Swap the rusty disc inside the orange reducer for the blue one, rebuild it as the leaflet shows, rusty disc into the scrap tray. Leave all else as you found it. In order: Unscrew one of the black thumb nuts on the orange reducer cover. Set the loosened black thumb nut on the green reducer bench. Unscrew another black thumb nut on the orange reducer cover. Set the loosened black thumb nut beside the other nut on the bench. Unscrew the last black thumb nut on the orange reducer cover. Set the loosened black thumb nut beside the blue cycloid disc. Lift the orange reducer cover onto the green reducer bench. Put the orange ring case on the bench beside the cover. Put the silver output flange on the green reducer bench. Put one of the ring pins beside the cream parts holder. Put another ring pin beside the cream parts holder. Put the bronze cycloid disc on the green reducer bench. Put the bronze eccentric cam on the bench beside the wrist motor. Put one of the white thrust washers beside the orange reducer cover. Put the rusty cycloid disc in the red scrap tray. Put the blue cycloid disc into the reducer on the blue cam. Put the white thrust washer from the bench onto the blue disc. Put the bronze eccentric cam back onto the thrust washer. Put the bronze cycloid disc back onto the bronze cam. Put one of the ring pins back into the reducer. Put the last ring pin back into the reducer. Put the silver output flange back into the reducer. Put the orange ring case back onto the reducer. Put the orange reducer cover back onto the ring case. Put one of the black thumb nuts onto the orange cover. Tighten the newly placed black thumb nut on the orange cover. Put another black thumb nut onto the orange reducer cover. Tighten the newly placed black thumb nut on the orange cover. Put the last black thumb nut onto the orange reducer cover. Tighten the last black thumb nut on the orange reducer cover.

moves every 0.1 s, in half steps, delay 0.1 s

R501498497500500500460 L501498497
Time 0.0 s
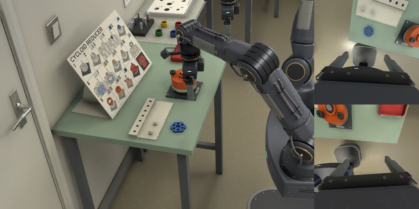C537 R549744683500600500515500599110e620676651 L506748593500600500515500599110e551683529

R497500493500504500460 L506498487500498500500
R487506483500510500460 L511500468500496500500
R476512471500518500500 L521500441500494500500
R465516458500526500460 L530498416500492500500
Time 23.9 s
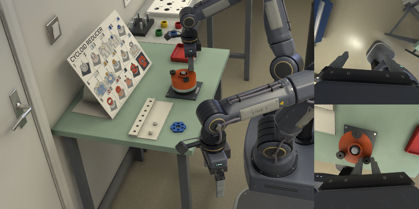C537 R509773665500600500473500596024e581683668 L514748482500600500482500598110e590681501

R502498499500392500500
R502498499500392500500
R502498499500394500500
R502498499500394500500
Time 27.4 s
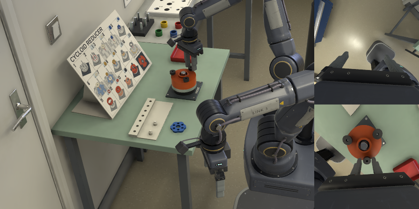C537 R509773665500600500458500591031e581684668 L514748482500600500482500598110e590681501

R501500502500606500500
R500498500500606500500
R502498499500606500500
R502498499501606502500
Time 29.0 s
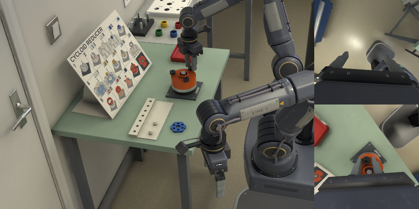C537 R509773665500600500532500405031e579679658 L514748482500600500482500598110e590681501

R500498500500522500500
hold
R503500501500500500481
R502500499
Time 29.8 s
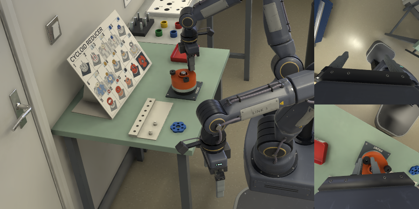C537 R509773665500600500522500402023e578679658 L514748482500600500482500598110e590681501

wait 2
R502498499500456500500
R502498499500412500500
R502498499500396500500
R502498499500394500500
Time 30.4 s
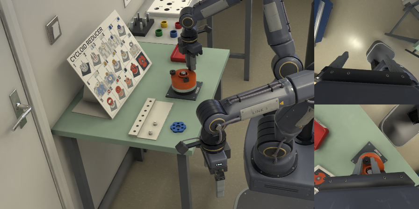C537 R509773665500600500567500426023e579680659 L514748482500600500482500598110e590681501

R501498497498394501500
R501498497498392501500
R501498497500392500500
R501498497500394500500
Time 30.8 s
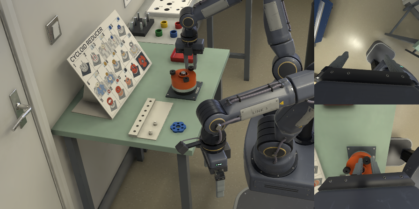C537 R508773665500600501600500496023e579681662 L514748482500600500482500598110e590681501

R501498497498394501500
R503498497498392501500
R503498497500392500500
R504498499500396500500
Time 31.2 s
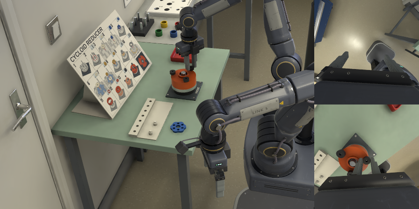C537 R508773665500600500572500569023e580682664 L514748482500600500482500598110e590681501

R504498499500396500500e503508518
R504498499500394500500
R504498499500394500500
R504498499500392500500
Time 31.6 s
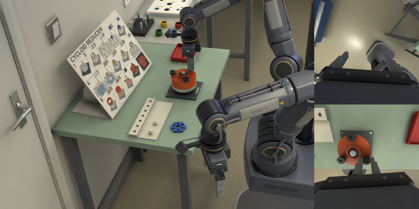C537 R508772665500600500502500600023e581683667 L514748482500600500482500598110e590681501

R504498499500392500500
R504498499500394500500
R504498499500392500500
R504498499500394500500
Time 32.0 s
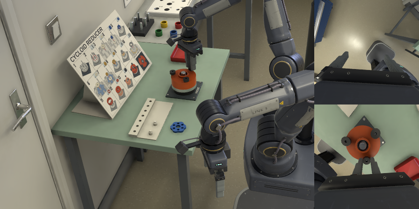C537 R508772665500600500430500571023e581684670 L514748482500600500482500598110e590681501

R502498499500394500500
R502498499500394500500
R502498499500392500500
R502498499500396500500e503512520
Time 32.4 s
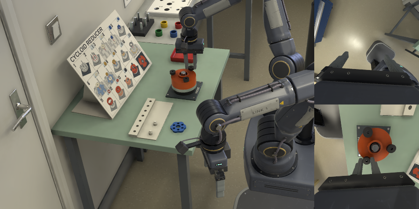C537 R508772665500600500401500490023e581686673 L514748482500600500482500598110e590681501

R502498499501396502500
R502498499501394502500
R502498499500392500500
R502498499500400500500
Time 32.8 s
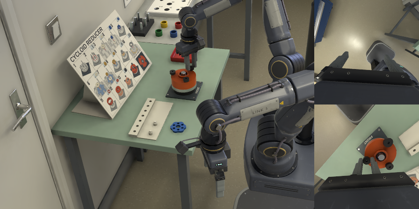C537 R509772665500600500437500422023e582688677 L514748482500600500482500598110e590681501

R502498499500436500500
hold
hold
hold
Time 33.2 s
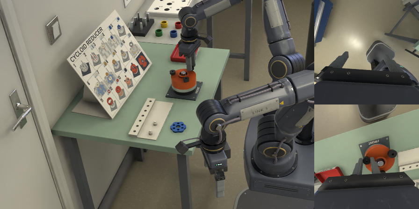C537 R509772665500600500452500412023e582689678 L514748482500600500482500598110e590681501

R502498499500500500510
R502498499500500500508
hold
hold
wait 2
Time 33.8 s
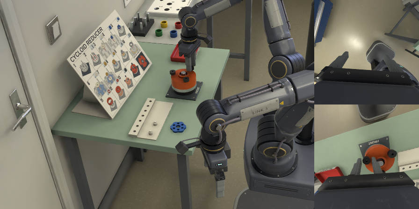C537 R509772665500600500452500412031e582689678 L514748482500600500482500598110e590681501

R502498499500524500500
R502498499500566500500
R502498499501594502500
R501500502501606502500
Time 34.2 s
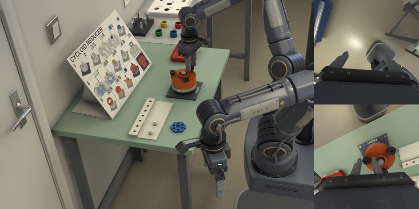C537 R509772665500600500427500432031e582688676 L514748482500600500482500598110e590681501

R501498502500606500500
R502498499500606500500
R502498499500608500500
R502500499500606500500
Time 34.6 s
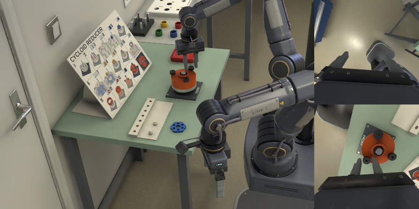C537 R509772665500600500401500515031e581685672 L514748482500600500482500598110e590681501

R502500499500604500500
R502498499500604500500
R503498501500606500500e500496494
R503498501500606500500
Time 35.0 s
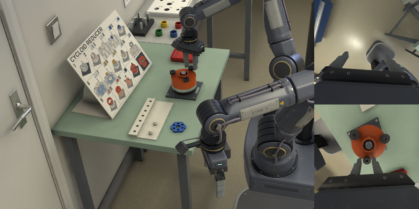C537 R509772665500600500433500574031e581684669 L514748482500600500482500598110e590681501

R502500499500606500500
R500500500500604500500
R502500499500606500500
R502498499500606500500
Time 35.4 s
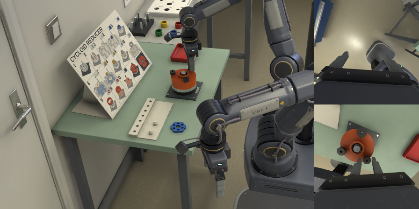C537 R509772665500600500505500600031e580683667 L514748482500600500482500598110e590681501

R502498499500608500500
R501498502500604500500
R503498501501604502500
R502498499501606502500
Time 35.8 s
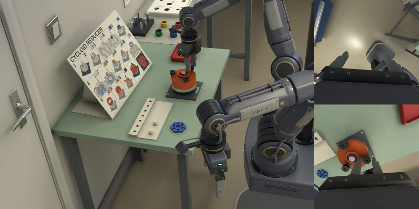C537 R508772665500600500575500566031e580681664 L514748482500600500482500598110e590681501

R502498499500608500500
R500500500498606501500
R502500499498606501500
R503498501500608500500
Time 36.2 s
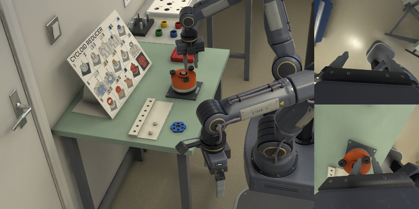C537 R508772665500600500600500493031e579680661 L514748482500600500482500598110e590681501

R503498501500608500500
R502500499500606500500e500498494
R502500499500608500500
R502498499500604500500
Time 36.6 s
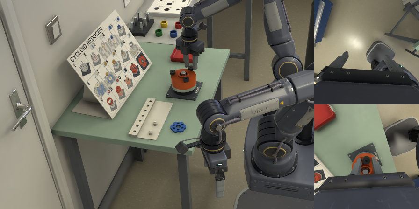C537 R509772665500600500556500417031e579680659 L514748482500600500482500598110e590681501

R502498499500582500500
R501500502500540500500
R501500502
hold
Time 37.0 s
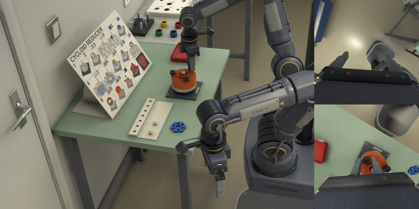C537 R508772665500600500522500402031e578679658 L514748482500600500482500598110e590681501

R502498499500498500481
hold
hold
hold
hold
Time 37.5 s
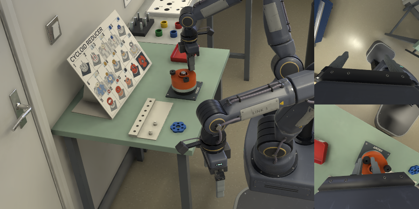C537 R509772665500600500522500403024e578679658 L514748482500600500482500598110e590681501

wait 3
R502498499500458500500
R502498499500414500500
R502498499501396502500
R502498499501396502500
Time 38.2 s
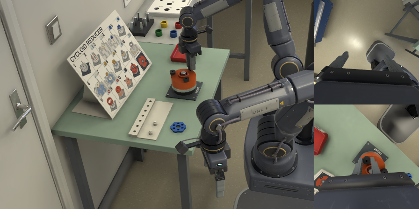C537 R509772665500600500559500419024e579680659 L514748482500600500482500598110e590681501

R502498499500396500500
R502498499500396500500
R502498499500394500500
R502498499500396500500
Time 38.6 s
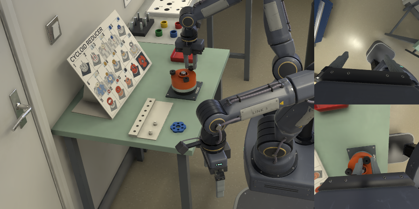C537 R508772665500600500600500494024e579681662 L514748482500600500482500598110e590681501

R502498499500396500500
R502498499500394500500
R502498499500396500500
R502498499500396500500e504506518
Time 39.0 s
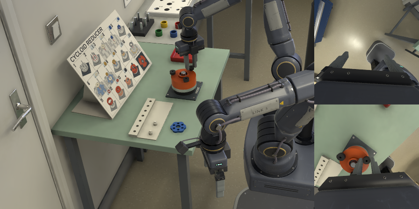C537 R508772665500600500576500565024e580681664 L514748482500600500482500598110e590681501

R502498499500394500500
R502498499500394500500
R502498499500398500500
R502498499500396500500
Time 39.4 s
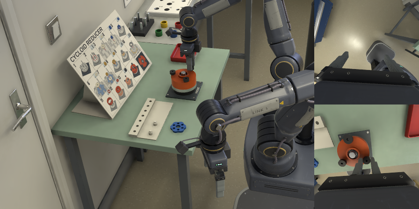C537 R508772665500600500507500600024e580683667 L514748482500600500482500598110e590681501

R502498499500396500500
R502498499500396500500
R502498499500396500500
R502498499500396500500
